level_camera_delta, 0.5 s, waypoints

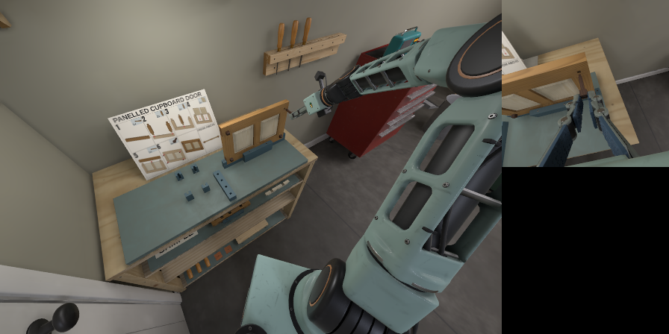R 192 462 647, -35 77 54, 84 0 55, 13. Base. Camera 1524, 0 79 62, 100 0 0

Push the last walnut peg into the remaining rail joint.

R497501503501500500487 B500500500
